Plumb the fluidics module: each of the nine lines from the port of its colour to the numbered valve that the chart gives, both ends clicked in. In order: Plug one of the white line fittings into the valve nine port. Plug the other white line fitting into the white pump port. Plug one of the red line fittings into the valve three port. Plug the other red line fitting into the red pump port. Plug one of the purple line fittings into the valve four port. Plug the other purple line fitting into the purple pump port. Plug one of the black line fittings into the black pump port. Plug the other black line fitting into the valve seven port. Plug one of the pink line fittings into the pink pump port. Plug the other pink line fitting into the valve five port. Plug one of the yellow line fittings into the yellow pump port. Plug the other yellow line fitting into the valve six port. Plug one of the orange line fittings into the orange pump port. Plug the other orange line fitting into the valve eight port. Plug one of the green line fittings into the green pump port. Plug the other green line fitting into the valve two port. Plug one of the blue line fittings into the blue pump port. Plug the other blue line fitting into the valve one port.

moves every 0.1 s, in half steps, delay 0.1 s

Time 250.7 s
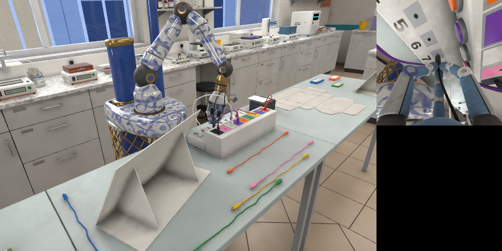C526 R525627526478597490479485403003t500489646i508504646m492504647e494505563

R500510500495500485500
R502510502496498481500
R502510502496498481500
R500508500498500487500
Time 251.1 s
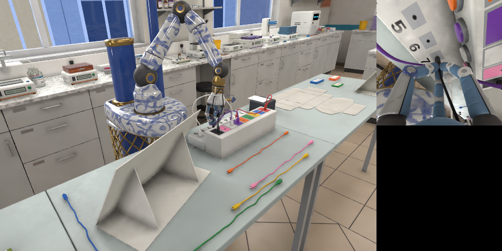C526 R524629527487598487479484404003t500490644i508505646m492504648e491503563

R500506500499500494500
hold
hold
hold
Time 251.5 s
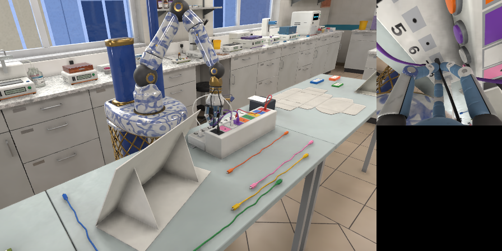C526 R525630527493599486478485404004t500491644i508506647m491503648e489502563

R499502504t500496502i499499499m504500498
R498500508t500503499i490493494m514494492
Rt500511494i481488486m522489484
R500500502t500515492i478487484m524487482
